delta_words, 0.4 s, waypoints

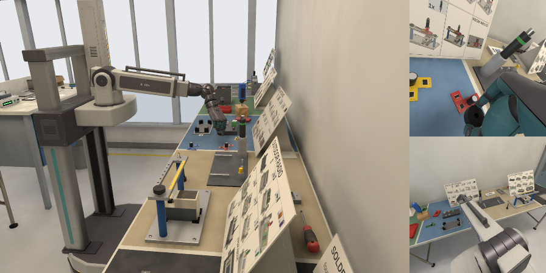R 69 521 1506, -1 100 0, 49 1 -87, 10, tips 15 24 122, 15 65 123, 7 32 70, -8 28 64, -17 31 56. Base. Camera 587, -1 34 94, 100 3 0

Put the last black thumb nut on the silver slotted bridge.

R left 22 up 41 near 144 ccw 17 close 10t501513497i502489498m500500500r500500499l501500502 B500500500
